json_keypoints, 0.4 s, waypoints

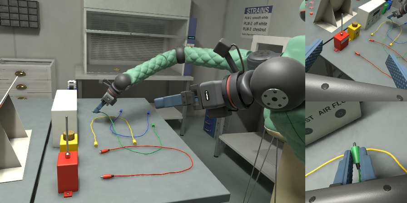R 703 -765 71, 52 -36 -77, -57 -82 0, 13. L 861 25 363, 20 -91 -37, -98 -19 -7, 110. Camera 1222 410 512, -58 -77 -28, -81 58 7
{"right": {"points": [640.1, -721.9, 163.1, 712.4, -751.7, 70.6, 693.6, -778.7, 70.5]}, "left": {"points": [836.7, 134.0, 406.8, 796.9, 12.9, 358.1, 924.3, 37.0, 367.5]}}

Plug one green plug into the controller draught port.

{"right": {"points": [657.9, -754.8, 157.2, 732.8, -772.4, 64.5, 725.6, -791.1, 64.5]}, "left": {"points": [836.6, 134.1, 406.7, 796.9, 13.0, 358.1, 924.2, 37.1, 367.6]}}
